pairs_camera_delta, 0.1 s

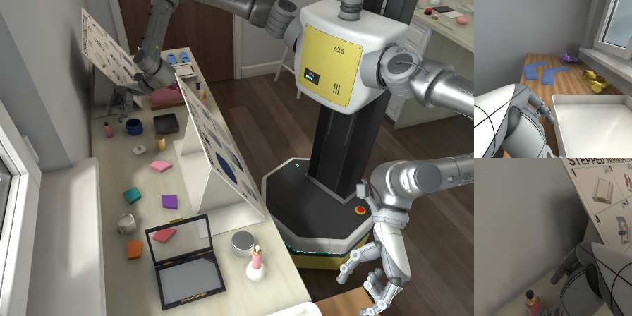R -431 -151 1233, -43 89 12, -77 -43 46, 26, tips 14 21 134, 16 80 136, 7 47 80, -11 44 71. L 224 259 667, -59 74 32, -42 -63 65, 35, tips 13 -15 134, 16 -86 135, 7 -47 80, -11 -44 71. Base. Camera 1558, 0 -72 -69

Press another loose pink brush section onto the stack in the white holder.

R: position x=+0 y=-1 z=+0 grip=+1 thumb thumb_x=+0 thumb_y=-1 thumb_z=+0 index index_x=+0 index_y=+0 index_z=+0 middle middle_x=+0 middle_y=+0 middle_z=+0 ring ring_x=+0 ring_y=+0 ring_z=+0 | L: position x=+0 y=+0 z=+0 grip=-1 thumb thumb_x=+0 thumb_y=+0 thumb_z=+0 middle middle_x=+0 middle_y=+0 middle_z=+0 ring ring_x=+0 ring_y=+0 ring_z=-1 | base forward=+0 left=+0 turn_left=+0.0
